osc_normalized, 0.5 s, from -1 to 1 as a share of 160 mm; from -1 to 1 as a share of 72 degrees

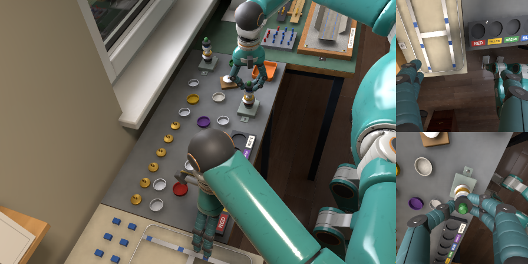R 473 9 112, 0 0 -100, -86 -50 0, 17, tips 0 -17 145, 12 16 146, -12 17 146. L 331 460 175, 0 0 -100, 0 -100 0, 126, tips 0 75 145, 12 -74 147, -12 -74 147. Base. Camera 154 717 834, 39 -51 -77, -86 -50 -11

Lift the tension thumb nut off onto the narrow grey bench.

[-0.006, -0.002, 0.036, 0.000, 0.000, 0.000, 0.97, 0.000, 0.000, 0.000, 0.000, 0.000, 0.000, 0.000, 0.000, 0.000, 0.000, 0.000, 0.000, 0.000, 0.000, 0.000, -1.00, 0.000, 0.000, 0.000, 0.000, 0.000, 0.000, 0.000, 0.000, 0.000, 0.000, 0.000, 0.000]
